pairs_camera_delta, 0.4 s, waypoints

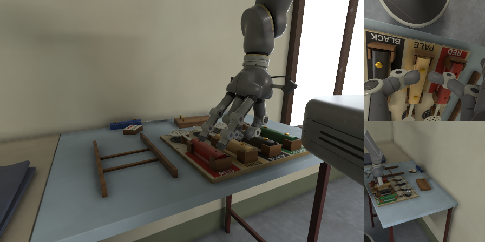R 157 44 524, -12 98 17, -80 1 -60, 14, tips 0 -20 158, 30 112 167, 0 17 161, -30 112 167. Camera 248, -2 -97 -26

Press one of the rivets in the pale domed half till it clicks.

position x=-15 y=+10 z=-9 rotation rx=+1.6 ry=+0.6 rz=-2.5 grip=+3 thumb thumb_x=+0 thumb_y=-1 thumb_z=+0 index index_x=+0 index_y=+13 index_z=-10 middle middle_x=+0 middle_y=+2 middle_z=-1 ring ring_x=+0 ring_y=+12 ring_z=-9
